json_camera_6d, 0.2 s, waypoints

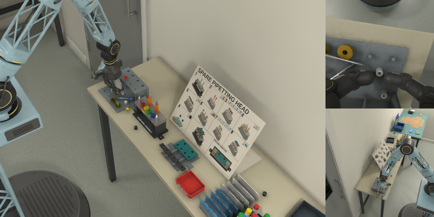R -251 -99 2144, -3 67 74, -64 -58 50, 17, tips 0 -22 157, 30 124 158, 0 18 159, -30 122 159. Base. Camera 1509, 0 -69 -72
{"arm": {"position": [-0.251, -0.099, 2.144], "rotation": [-0.764, 0.465, -0.447, -0.645, -0.578, 0.501], "gripper": 0.017, "thumb": [0.000, -0.022, 0.157], "index": [0.030, 0.124, 0.158], "middle": [0.000, 0.018, 0.159], "ring": [-0.030, 0.122, 0.159]}, "base": [0.000, 0.000, 0.000]}

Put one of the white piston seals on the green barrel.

{"arm": {"position": [-0.251, -0.095, 2.148], "rotation": [-0.764, 0.466, -0.446, -0.644, -0.578, 0.501], "gripper": 0.014, "thumb": [0.000, -0.021, 0.158], "index": [0.030, 0.125, 0.158], "middle": [0.000, 0.016, 0.159], "ring": [-0.030, 0.124, 0.157]}, "base": [0.000, 0.000, 0.000]}
